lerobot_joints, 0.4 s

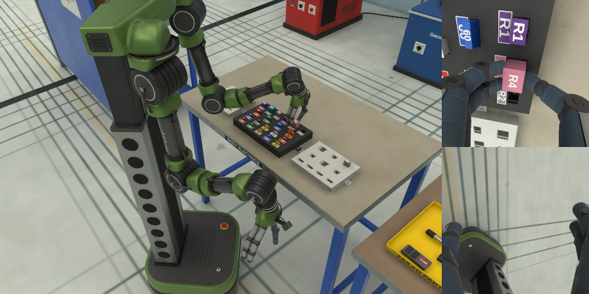R joints 31 -2 122 14 -110 98, 378 -446 77, -14 -44 -89, -57 -70 43, 126, tips 0 -75 146, 12 74 147, -12 74 147. L joints -4 5 111 -23 -93 -138, 504 219 62, -10 -10 -99, 72 68 -14, 17, tips 0 16 143, 12 -18 146, -12 -18 146. Torso joints 685. Base. Camera 394 -1098 1080, -13 74 -66, 99 11 -7
{"right_j1.pos": 31.4, "right_j2.pos": -2.4, "right_j3.pos": 121.9, "right_j4.pos": 14.3, "right_j5.pos": -109.5, "right_j6.pos": 98.4, "right_grip.pos": 100, "right_thumb_x.pos": 0.0, "right_thumb_y.pos": -74.9, "right_thumb_z.pos": 145.6, "right_index_x.pos": 11.5, "right_index_y.pos": 73.7, "right_index_z.pos": 146.7, "right_middle_x.pos": -11.5, "right_middle_y.pos": 73.7, "right_middle_z.pos": 146.7, "left_j1.pos": -4.1, "left_j2.pos": 5.1, "left_j3.pos": 110.9, "left_j4.pos": -23.1, "left_j5.pos": -92.9, "left_j6.pos": -138.1, "left_grip.pos": 13, "left_thumb_x.pos": 0.0, "left_thumb_y.pos": 15.5, "left_thumb_z.pos": 143.4, "left_index_x.pos": 11.5, "left_index_y.pos": -18.1, "left_index_z.pos": 146.0, "left_middle_x.pos": -11.5, "left_middle_y.pos": -18.4, "left_middle_z.pos": 145.8, "t1.pos": 685.4, "forward.pos": 0.0, "left.pos": 0.0, "turn_left.pos": 0.0}

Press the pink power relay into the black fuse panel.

{"right_j1.pos": 31.2, "right_j2.pos": -2.2, "right_j3.pos": 121.6, "right_j4.pos": 14.1, "right_j5.pos": -109.6, "right_j6.pos": 98.6, "right_grip.pos": 100, "right_thumb_x.pos": 0.0, "right_thumb_y.pos": -74.8, "right_thumb_z.pos": 145.6, "right_index_x.pos": 11.5, "right_index_y.pos": 73.6, "right_index_z.pos": 146.8, "right_middle_x.pos": -11.5, "right_middle_y.pos": 73.6, "right_middle_z.pos": 146.8, "left_j1.pos": -4.1, "left_j2.pos": 4.1, "left_j3.pos": 108.1, "left_j4.pos": -22.9, "left_j5.pos": -90.1, "left_j6.pos": -136.9, "left_grip.pos": 1, "left_thumb_x.pos": 0.0, "left_thumb_y.pos": -21.6, "left_thumb_z.pos": 118.2, "left_index_x.pos": 11.5, "left_index_y.pos": 15.8, "left_index_z.pos": 127.9, "left_middle_x.pos": -11.5, "left_middle_y.pos": 14.4, "left_middle_z.pos": 128.8, "t1.pos": 684.5, "forward.pos": 0.0, "left.pos": 0.0, "turn_left.pos": 0.0}
